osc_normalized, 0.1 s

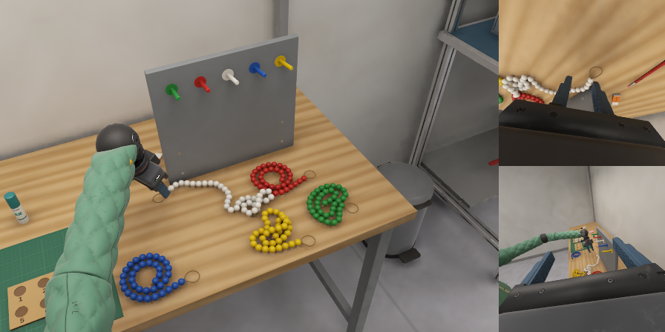R 603 -443 529, 48 87 -7, 88 -48 3, 110. L 943 122 74, 5 -34 -94, 99 14 0, 37. Camera 236 500 859, 52 -51 -68, -72 -69 -3

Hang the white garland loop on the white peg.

[-0.002, 0.001, 0.001, 0.000, 0.000, 0.000, -1.00, 0.029, -0.027, -0.024, 0.005, 0.004, -0.028, 0.42]
